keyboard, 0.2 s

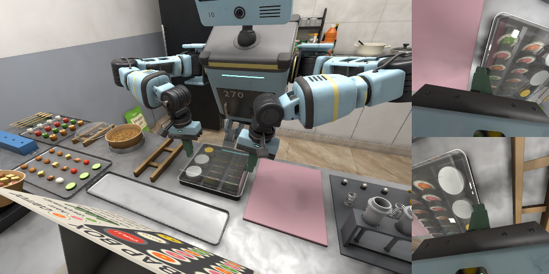R -77 424 553, 12 99 -6, -91 14 39, 0. L 123 424 468, -12 99 6, -91 -14 39, 0. Base. Camera 1273, -3 54 84, 100 5 0

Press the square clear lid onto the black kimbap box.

R> f7 w1 z3 L> f7 z3
